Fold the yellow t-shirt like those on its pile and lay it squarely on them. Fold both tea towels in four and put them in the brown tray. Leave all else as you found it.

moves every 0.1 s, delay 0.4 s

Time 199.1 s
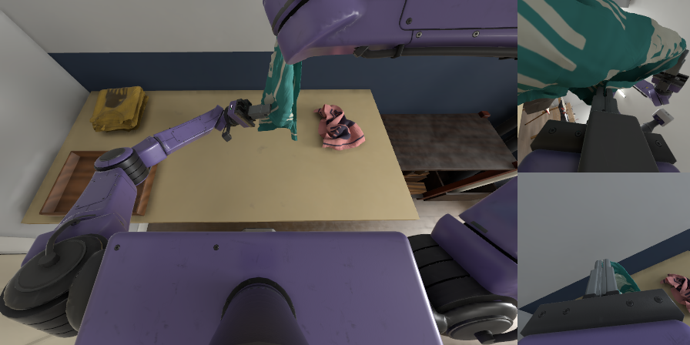C566 R516534357504522597596526490002e595517280 L510599347585454474450414488004e412602299 E500566

hold
hold
hold
hold
hold
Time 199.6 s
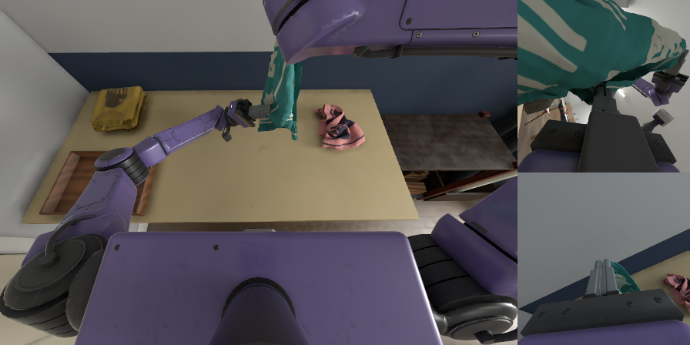C566 R516534357504522597596526490002e595517280 L510599347585454474450414488002e412602299 E500566

hold
R503500500499501503500 L493498500506499502500
R505500499498503506500 L487495500513498505500
R507500499496504509500e505502500 L481492500518497507500
R507500499496504510500 L481491500519497507500
R507501499495504510500 L481492500519497507500
R507502499495504510500 L482491501519497507500
R507502499495504511500 L482490501519497507500
R507502499496504511500 L482490501519496507500
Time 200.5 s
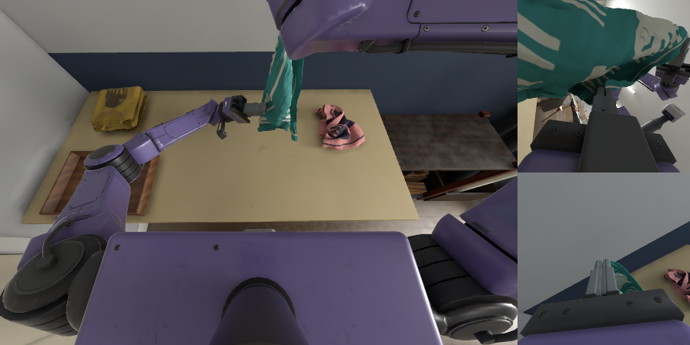C566 R518535357505525597593533486002e595517280 L506597347588463470455414475002e409599299 E500566

R507502499496504511500 L482490501519496508500e482485494
R506502499496504510500 L483490501519497508500
R506503498495504510500 L483489501519497508500
R506503498495504510500 L483489501519497507500
R506504498495504510500 L483489501519497507500
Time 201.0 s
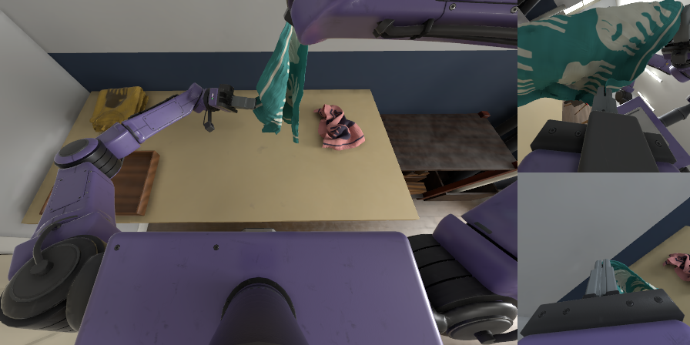C566 R521536356506533594586546478002e597518279 L498594347592481467466421449002e401591298 E500566

R505504499496504510500 L484488500519497507500
R504505499496504510500 L485487501519497507500
R504505499496504511500 L485488501518496508500
R504505498495504511500e505504501 L485488501518497508500
R505505498495504510500 L485487501519497508500
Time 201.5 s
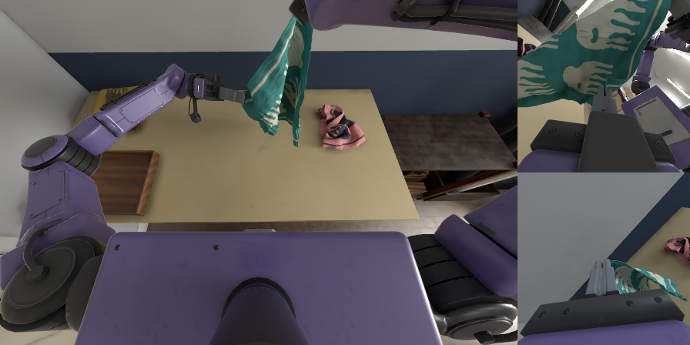C566 R524537356506540591577556470002e599518278 L491589348595501469477435427002e394584295 E500566

R504505498495504510500 L485487501519497507500
R504506499496504510500 L485487501519497507500
R503506499496504511500 L485487502519496507500
R503506498496504510500 L486486502519496507500
R503506498495504510500 L487486501519497507500
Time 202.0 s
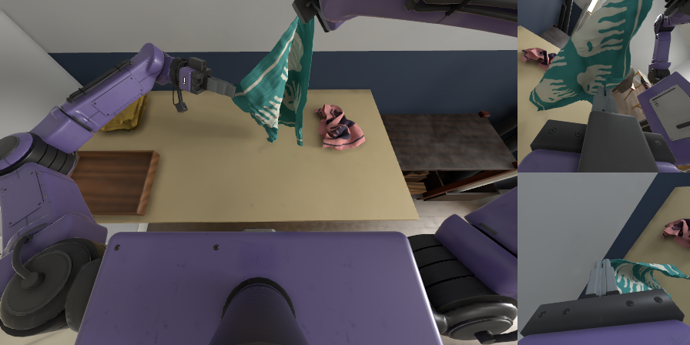C566 R526539355505548588564566461002e601520278 L484583348595521477488458410002e387575290 E500566

R502506498495504510500 L487486501518497507500
R502507498495504511500 L487486501519497508500
R501507498495504511500 L487486501519496508500e490494487
R501507498496504510500 L487485501519496508500
R501507498496504510500 L488485502518496507500
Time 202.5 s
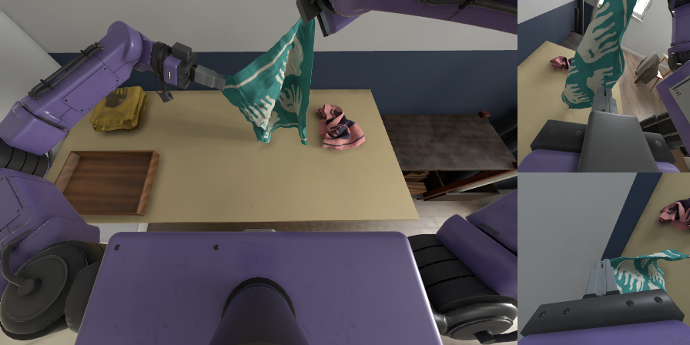C566 R527542355502553584553571454002e603521277 L478578349593534489495482402002e383571285 E500566

R501508498496504510500 L489485502518497507500
R501508498495504510500 L489485502519497507500
R501508498495504510500e505506502 L489485502519497507500
R500508498495504510500 L489484502519497507500
R499508498495504511500 L490484501519497507500
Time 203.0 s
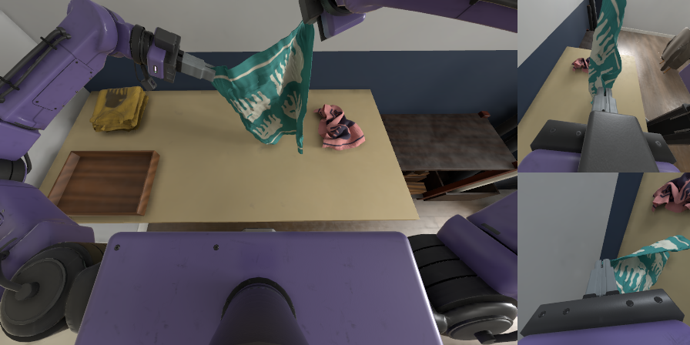C566 R527545354498559581538575446002e605522277 L473572349589546505501509400002e379567280 E500566

R499508498496504511500 L490484502519496508500
R499509498496504511500 L491484501519496508500
R498509498496504510500 L491483502519496508500
R498509498495504510500 L491483502519497507500
R497509498495504510500 L491483502519497507500
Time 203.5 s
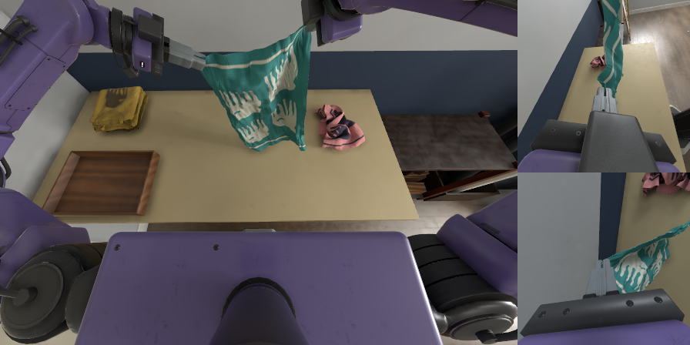C566 R527549353493565576522575438002e607524277 L468565350582551525503540408002e375564273 E500566

R497510498495504510500 L492484502518497507500
R497509498496503510500 L493484502517497507500
R498506498497502507500 L495489501512498505500
R499503499
hold
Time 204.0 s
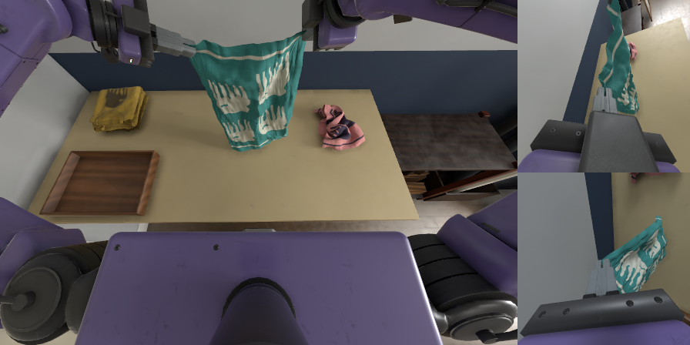C566 R526553352487568572506573432002e609526277 L464557351575550544502564423002e373562268 E500566

hold
hold
hold
hold
L501500500501500500500
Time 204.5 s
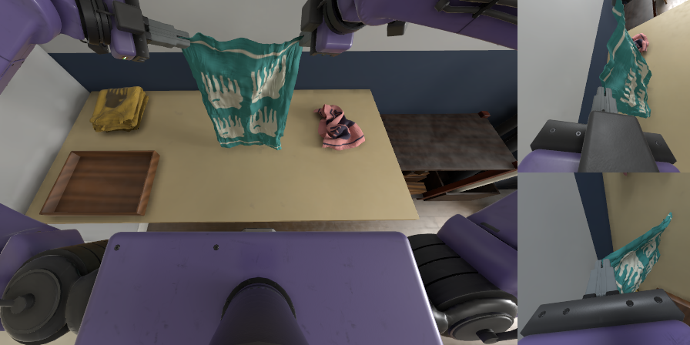C566 R526555352484569571501572430002e609527277 L463555352571549550500572430002e372562267 E500566

hold
L500500500
hold
hold
hold
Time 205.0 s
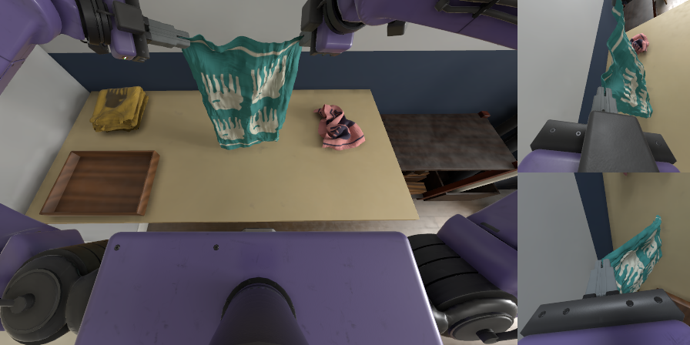C566 R526555352484569571501572430002e609527277 L463555352572548550500572430002e372562267 E500566

hold
hold
hold
hold
hold
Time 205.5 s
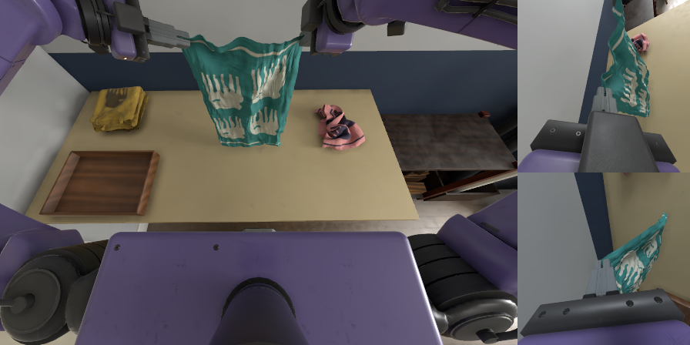C566 R526555352484569571501572430002e609527277 L463555352572548550500572431002e372562267 E500566

hold
hold
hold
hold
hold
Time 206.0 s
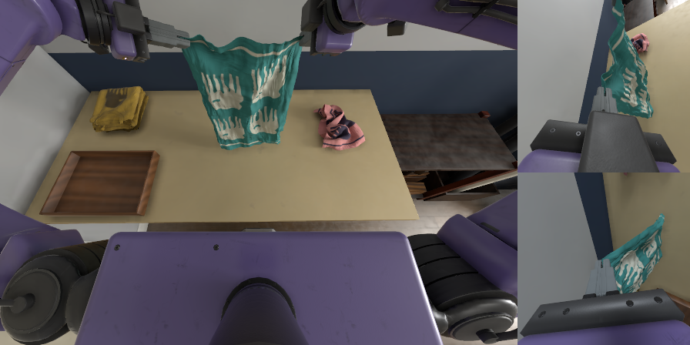C566 R526555352484569571501572430002e609527277 L463555352572548550500572431002e372562267 E500566

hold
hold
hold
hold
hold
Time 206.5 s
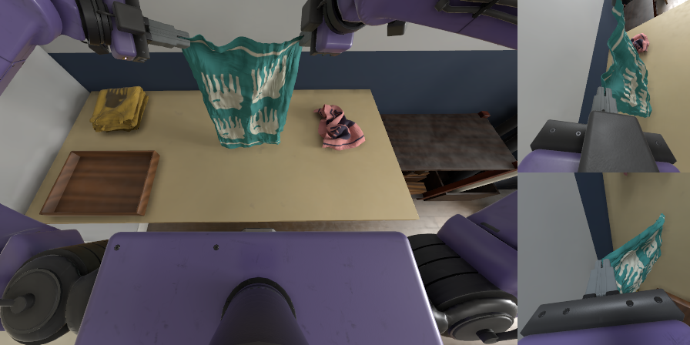C566 R526555352484569571501572430002e609527277 L463555352572548550500572431002e372562267 E500566

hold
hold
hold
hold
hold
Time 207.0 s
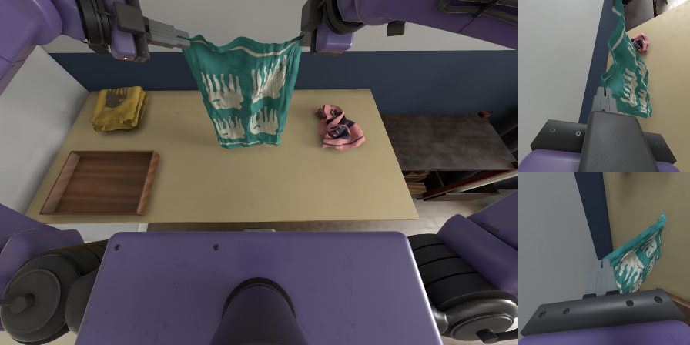C566 R526555352484569571501572430002e609527277 L463555352572548550500572431002e372562267 E500566

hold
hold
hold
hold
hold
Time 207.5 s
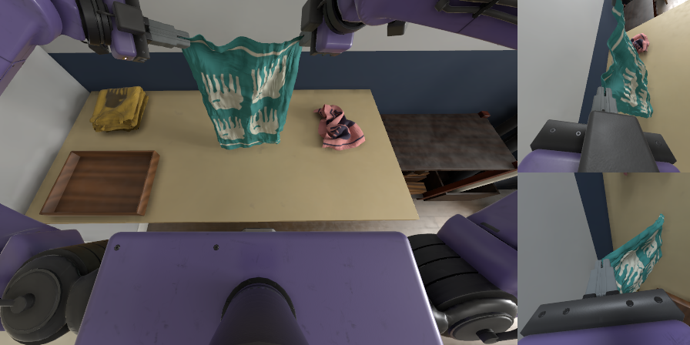C566 R526555352484569571501572430002e609527277 L463555352572548550500572431002e372562267 E500566

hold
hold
R499500513 L499500513
R499500526e492503514 L497500526
R498501537e488505519 L496501537e511502525
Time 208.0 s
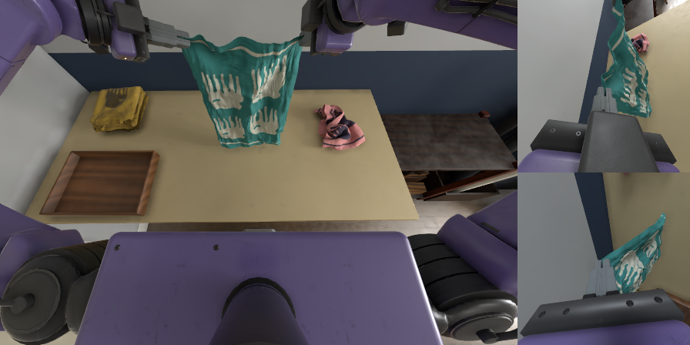C566 R526555352484569571501572430002e609527277 L463555352572548550500572431002e372562267 E500566

R498503541e487505520 L496502541
R497502541e485505519 L496503541
R498500539 L496501539
R497500537 L496501538
R498500538 L496500538
R498501539 L496501539
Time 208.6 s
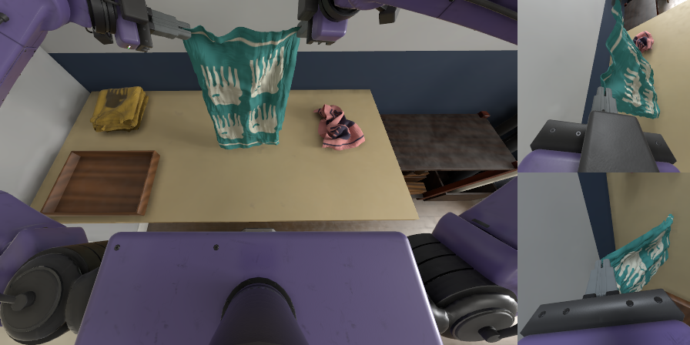C566 R525555364485570570501571430002e605528284 L461555363572549550500572430002e377562276 E500566

R498501540e482508519 L496501540
R498501539 L496500539
R497501538 L496500539
R498500538 L496500538
R497501537 L496501537e526501523
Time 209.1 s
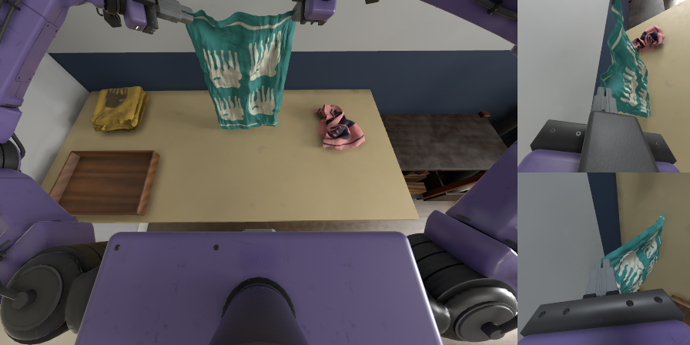C566 R524555381484569570501571430002e597530292 L460555380572549550500572430002e384561286 E500566

R498504530 L497505529
R499509520 L499510521
R500512513 L499513513
R500514507 L500514508500499500500
R499519497499500500500e505508502 L500519497499499500500
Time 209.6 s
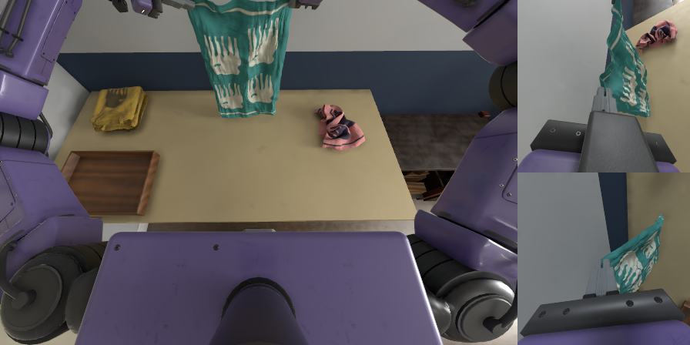C566 R523556396485569570501571430002e589533298 L458556396572549550500572430002e392560295 E500566

R500526486497500500500 L500526487497499500500
R500531478496500500500 L499532478496500500500
R500532474496500500500 L499532473496500500500
R500530471495501500500 L500531470496501500500
R500530469495501500500e516503493 L500530469495501500500
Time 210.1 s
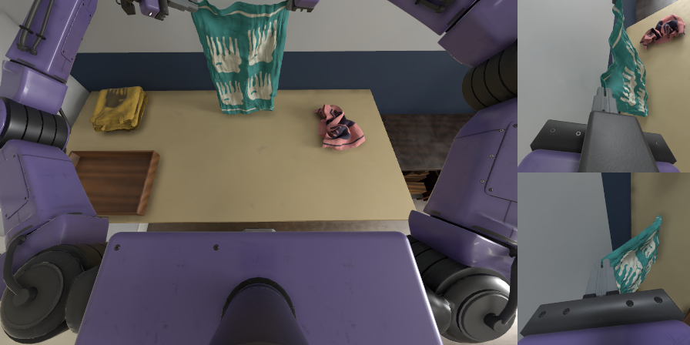C566 R522561402485569571501572430002e586536301 L458561402571549550501571430002e396563298 E500566

R500529468494500500500e516504494 L500529469495501500500
R501530468494500500500 L500529468495500500500
R501529469494500500500 L501528468495500500500e483509478
R501529468495500500500 L501529467495500500500e485509479
R501528468495500500500 L500528468495501500500e485509478
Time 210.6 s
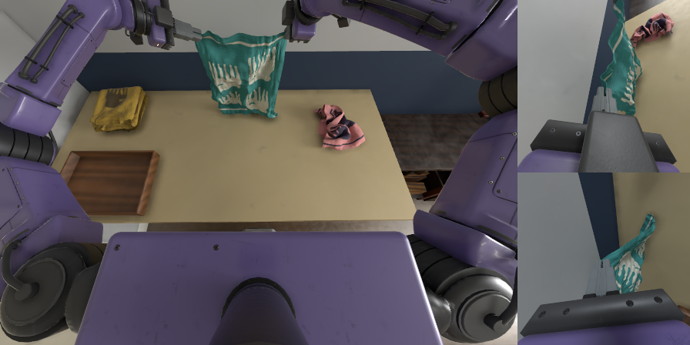C566 R522574392485573567500567426002e593537299 L457575391571551548501567426002e387567290 E500566

R500528468495500500500 L500528468495501500500e487507479
R500529468494500500500 L500530468494501500500
R500529468494500500500 L501528468494500500500
R500528468494500500500 L500528468495500500500
R500527468495500500500e509506496 L500527468495500500500
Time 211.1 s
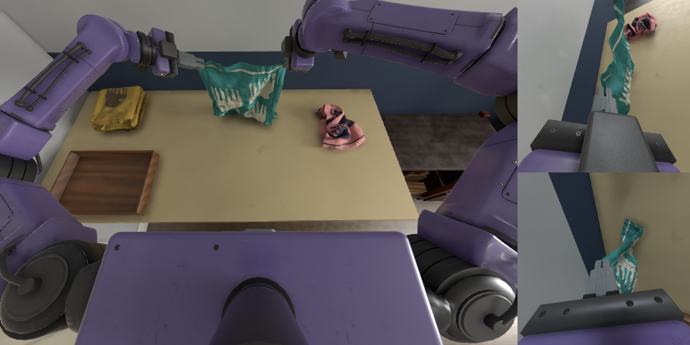C566 R523588376485578560500561421002e600539295 L458588376571555544501561421002e378572279 E500566

R501526468495500500500 L500526468495500500500
R500526468494500500500 L500526468494500500500
R500526468494500500500 L500526468495501500500
R500526468494500500500 L500526468495501500500
R500526468495500500500e506506498 L500527467495501500500
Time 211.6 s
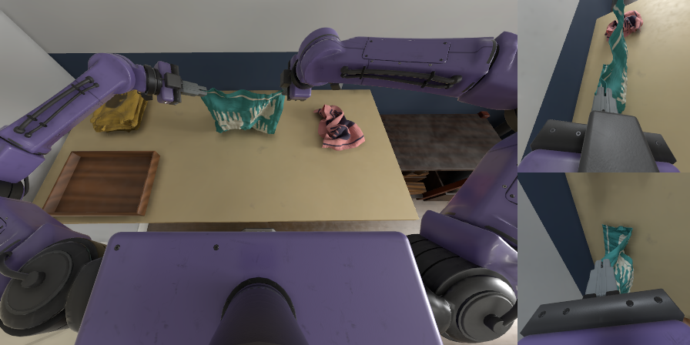C566 R523601363485583554500555416002e604541293 L458601362571558539501555417002e373573269 E500566

R500526468495500500500e505507499 L501525468494500500500
R501526468495500500500e504508500 L501526467494500500500
R501526468494500500500e503506500 L500525469494500500500
R500523470494500500500e502506501 L500523470494500500500
R500521472493500500500 L500521472494500500500
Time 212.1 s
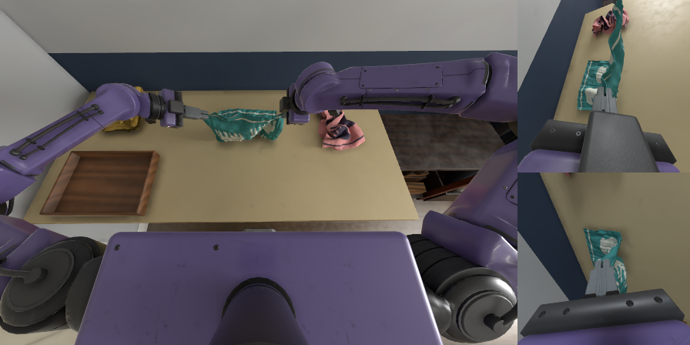C566 R523612349485587548500548412002e607542292 L458612348572561535501549413002e370573260 E500566

R500518474493500500500 L500518474494501500500
R501518474493500500500 L500518475494500500500
R500518475493500500500 L501518475493500500500
R500518475493500500500 L501518474493500500500
R500518475494500500500 L500518474493501500500
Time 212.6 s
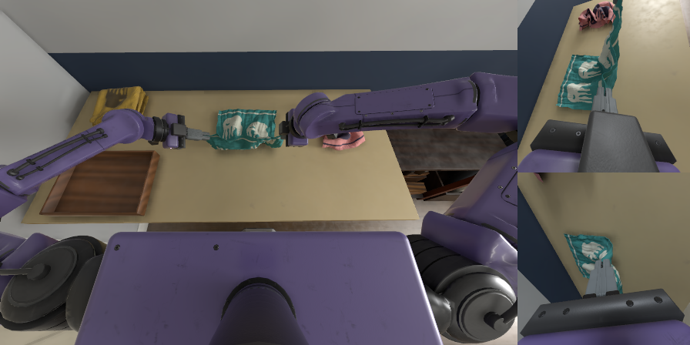C566 R523622336485590540500541409002e608545293 L458622335572563530501541409002e368573253 E500566

R500517476494500500500e500508503 L500517476494501500500
R501512483 L500512483
R501506491
hold
L500500500499500500500
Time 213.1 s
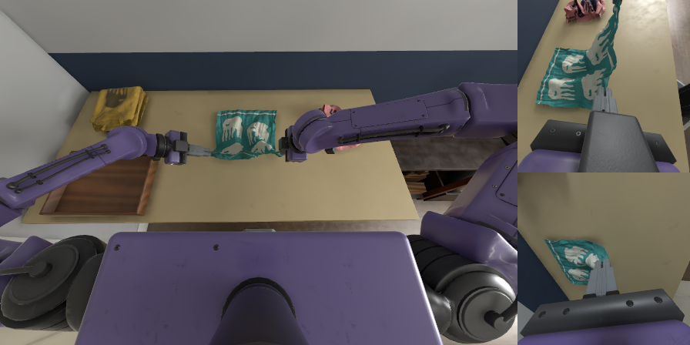C566 R523629326485593532500533406002e608546293 L458629326572565524501533406002e367572249 E500566

hold
hold
hold
hold
hold
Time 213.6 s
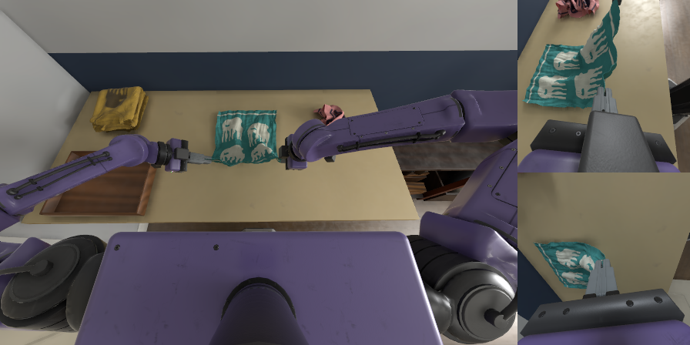C566 R523632322485594529500529404002e608548294 L458632321572566521501530405002e367572248 E500566

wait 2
B503500500
B514500500
B530500501
B545500501
B555500501
B558500501
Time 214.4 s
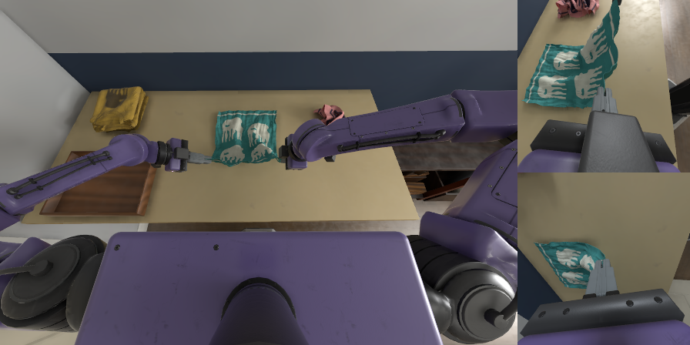C566 R523632322485594529500530405002e608548294 L458632322572566521501530405002e367572248 E500566

B555500501
B545500501
B530500500
hold
hold
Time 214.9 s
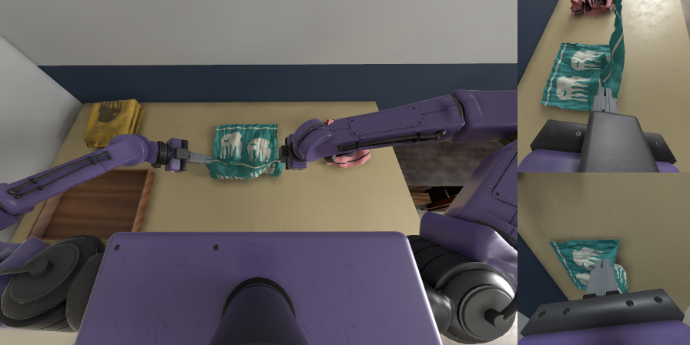C566 R523632321485595529500529404002e608548289 L458632321572566521501529404002e367572244 E500566

L500498495
hold
hold
hold
hold
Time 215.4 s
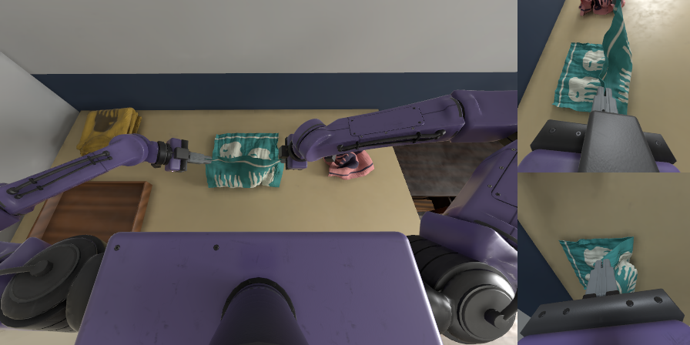C566 R523632322485594529500529404002e608548294 L458632321572566521501530404002e367572248 E500566

hold
hold
hold
hold
hold
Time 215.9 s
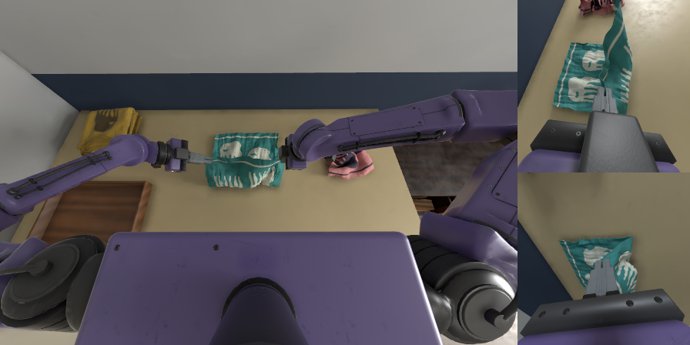C566 R523632322485594529500529404002e608548293 L458632321572566521501530404002e367572247 E500566

R500500511496500500500 L499500511496500501500
R499500521492500500500 L499500521492500503500
R498500530488500500500 L499500531488500504500
R497501533487500500500 L499500534487499505500
R498500533487500500500 L498500534487499505500
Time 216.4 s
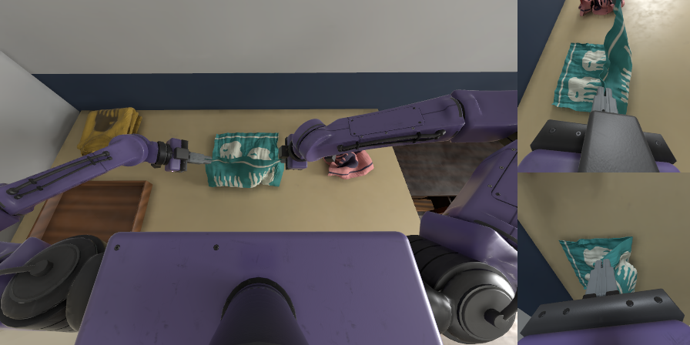C566 R523632322485595529500529404002e608548294 L458632322572567521501529404002e367572248 E500566

R498499532488500500500e486508513 L498499532488499505500
R498499531488500500500e485511514 L498499532488499504500
R498500531488500500500 L499500532488499504500
R498506530489500500500 L499506531489500504500
R498513529490500501500 L499513529490500504500
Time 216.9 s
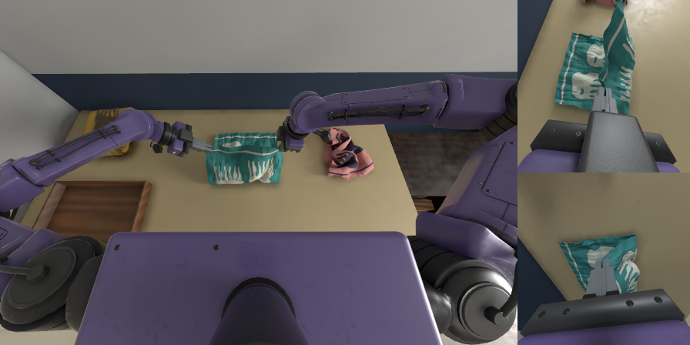C566 R522632336485598511500511401002e603549298 L457632335567574508500511401002e371576264 E500566

R499518527492500501500 L499518527492500504500
R499520527492500500500 L499520526492500504500e522511529
R500519527492500500500 L500520526492500504500
R499520527492500500500 L499520527492500503500
R499520528492500500500 L499520528492500503500
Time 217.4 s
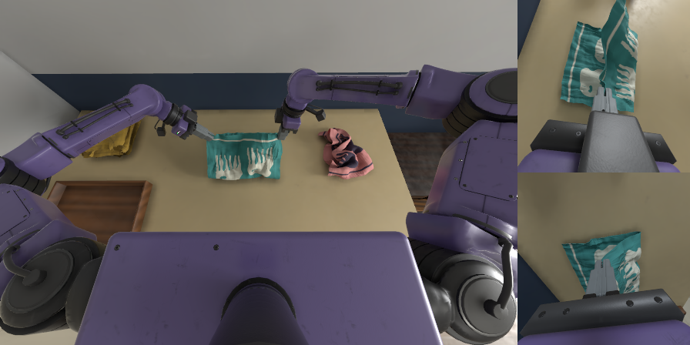C566 R522635347485599496500496400002e596553303 L457635347563577497500496400002e378577277 E500566

R499520526493500500500 L499520527492500503500
R500520522494500500500 L500520522493500503500
R500520517495500500500 L500520517495500502500
R500520513496500500500 L500520513496500502500
R500520512496500500500 L499520512497500501500
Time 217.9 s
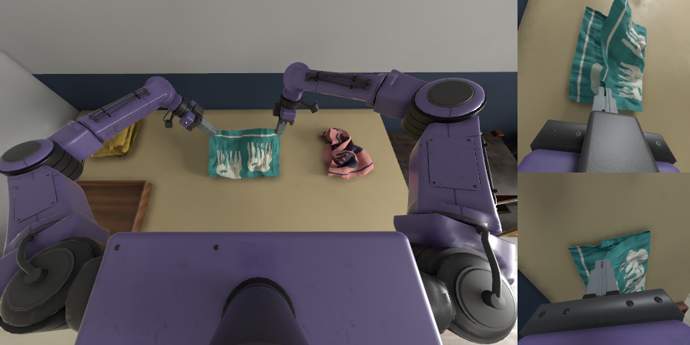C566 R521644361485597482501482402002e582564311 L456644360559579486500482402002e391582293 E500566

R500520512496500500500 L499520512496500501500
R500521513496500500500 L499521513496500501500
R500521513496500500500 L500521513496500501500
R500520512497500500500 L500519512497500501500
R500513508498501500500 L500513508498500501500
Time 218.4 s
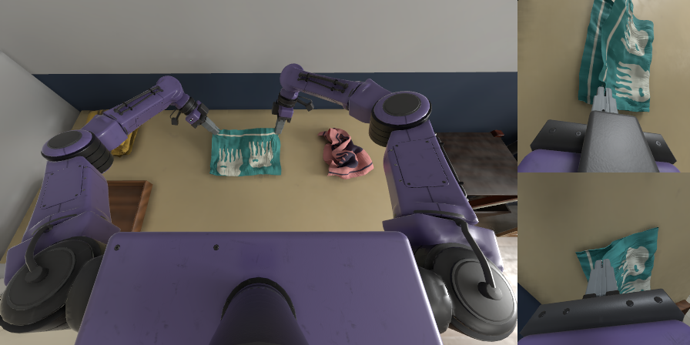C566 R521652367485596476501476403002e573571313 L456652366558579480500476403002e400585299 E500566

R500506504
hold
hold
hold
hold
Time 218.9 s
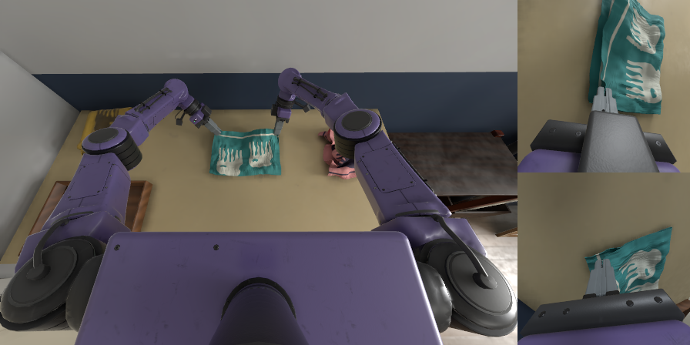C566 R521660371485594471501470404002e558583312 L456660371557579476500471404002e414590305 E500566

hold
hold
R501505502504500499500 L500504501
R502511504508500499500 L500509503
R503515505511500500500 L501513505
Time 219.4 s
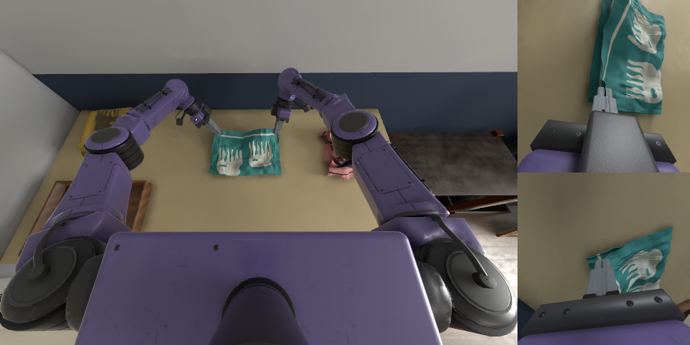C566 R521660372485594471500471404002e556583312 L456660371557579476500471404002e415590305 E500566

R503515506512500501510e529495501 L502513505500500500510
R502510504509500501508 L502509503500500500508
hold
L499501500500500501497
R499499500500500500497
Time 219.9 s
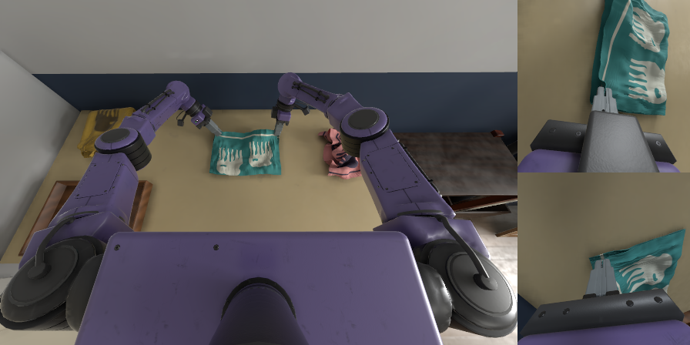C566 R522664373486597480500479402002e562582312 L456663372557579476500471404007e419591306 E500566

L500500500500500500506
R500500500500500500506
L501500500
hold
hold
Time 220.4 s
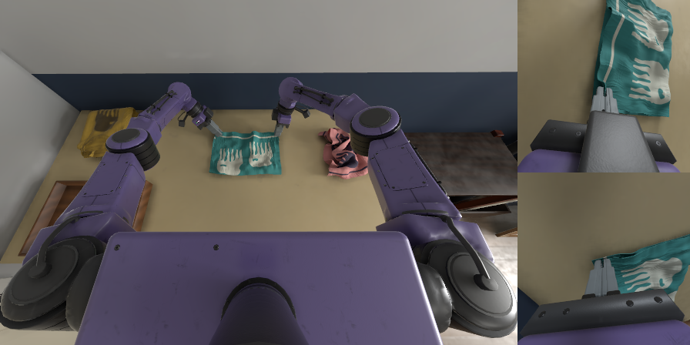C566 R522665374485598485500485401004e567581313 L456665373556579476500470404004e424593307 E500566

hold
hold
hold
hold
hold
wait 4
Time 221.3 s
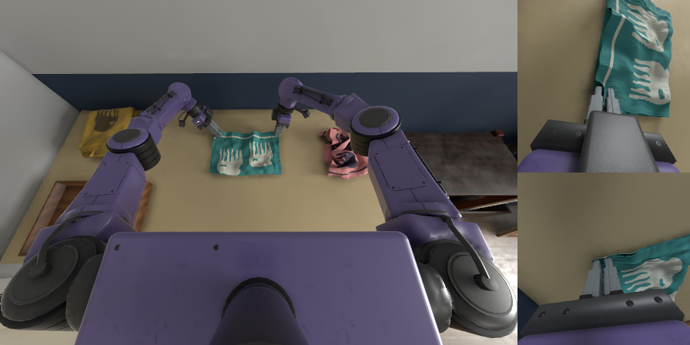C566 R522665374485598485500485401009e567581312 L456665373557579476500470404009e424593307 E500566

hold
hold
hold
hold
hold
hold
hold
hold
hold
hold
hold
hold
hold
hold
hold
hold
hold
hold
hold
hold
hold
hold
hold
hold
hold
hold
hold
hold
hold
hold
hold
R500500500500500500509 L500500500500500500509
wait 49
R501499501 L499499501501500500500
R502496505505500500500 L498496504504500502500
R503493509509500500500 L495492508508500503500
R503491513513500500500 L494489512511501504500
R503488513514500500503 L493486512513501504503
R502481509512500499500 L494480509513501505500e466485491
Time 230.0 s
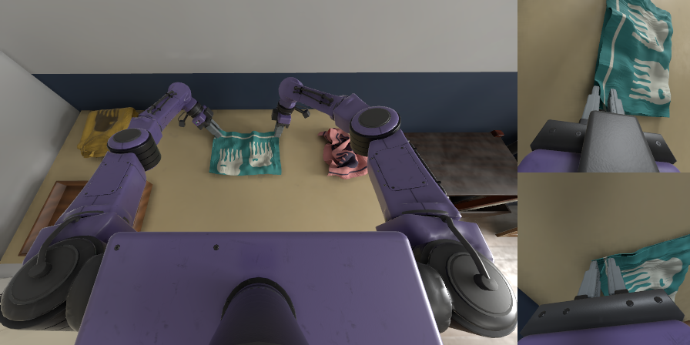C566 R522665374485598485500485401018e567581312 L456665373557579476500471404018e424593307 E500566

R502472504509500498503 L495472504513501507500e460479488
R501465500507500498500 L496465500512501508500e461476485
R500465498506500498500 L497465497512501508500
R500476498 L498475497508500505500
R500488499502500499500 L500488499504500502503
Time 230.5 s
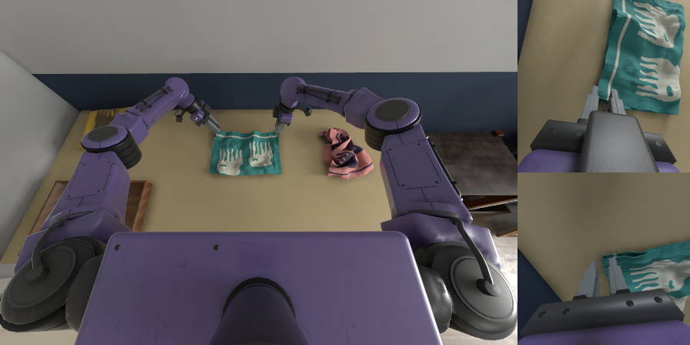C566 R523661378485599502500502400021e573574312 L454660377552585488500485401021e412588305 E500566

hold
hold
L500500500
hold
hold
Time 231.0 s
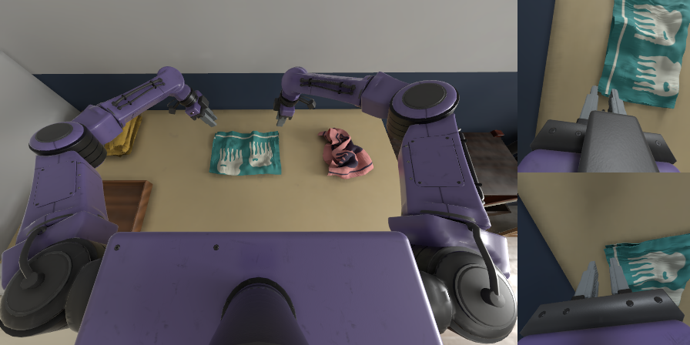C566 R523649378488599510500510401024e579564312 L453648377544590501501500400024e400580301 E500566

hold
hold
hold
hold
R500499499501493499503 L512499490499493502503
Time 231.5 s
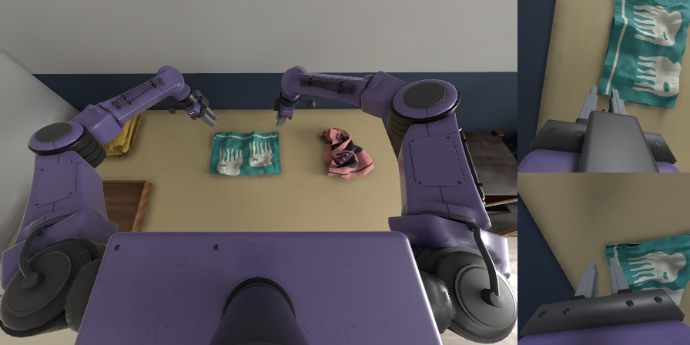C566 R523649378488599510500510400024e578564312 L453648377544590500500500400024e400580300 E500566

R500499498501485499506 L523498479497486504506
R499498498501480499500 L533496470496480506500
R499498497501478499503e503507500 L535496467496478506500
R499498498501478498500 L535496467496478506500
R500499497501478498503 L534497467495479505506e500485501
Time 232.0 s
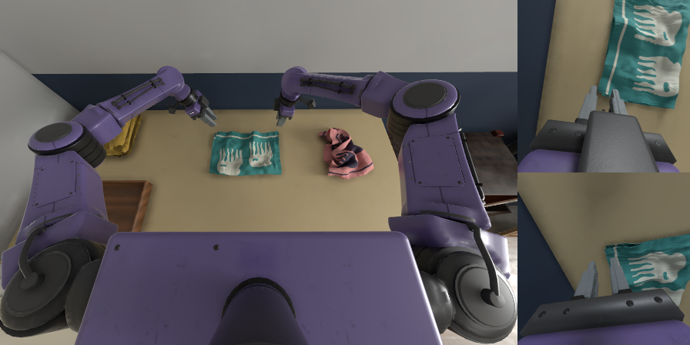C566 R523650378488599510502510401027e579564312 L453648376543590501502500400027e400579300 E500566

R500499498501479498500 L534496468495479505500e505485504
R500499498501479498503 L534496468495479505500e508487506
R500498498501479498500 L534495468495478505500
R500499497501478498503 L534496467495478506506
R500499497501479499500 L534496467495478506500
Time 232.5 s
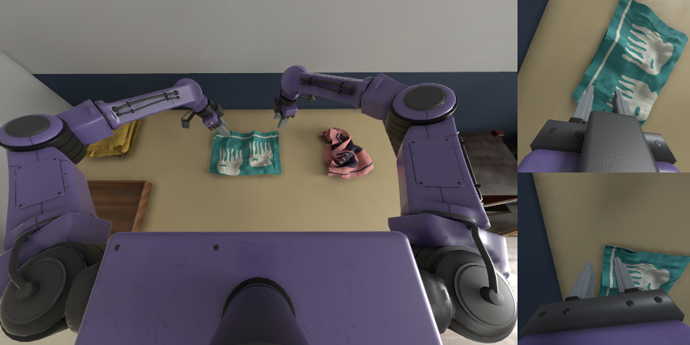C566 R523649377488599507533511406036e579566312 L468647363534594508533496406036e396571299 E500566

R499500497501479499500 L534497468496478506500
R499502498500479499500 L533502473496478505500
R498506498501478498500e497510501 L532508479496478505500e537492516
R498508498501478498500 L531512484495478505500e541496516
R497510498501478498500 L531513486495478506500e541498514
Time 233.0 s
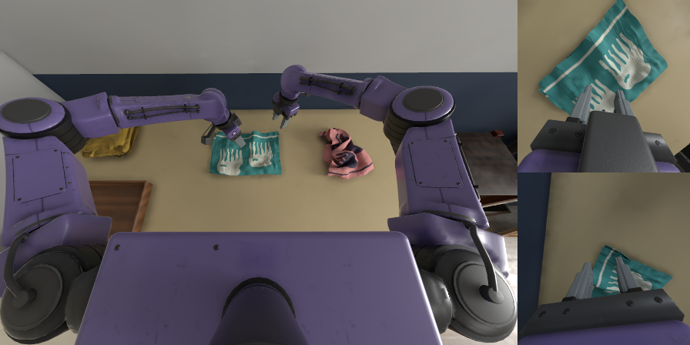C566 R523649376489599505564511424042e580568312 L484645348522597511564494423042e404563304 E500566

R497510498501479498500 L531513486495478506500
R497509498501479498500 L531513485496479506500
R497509497501479498500 L531512485496479505500
R498509497501478498500 L531512485496479505500
R498510498501478499500 L531513485496478505500e543504503
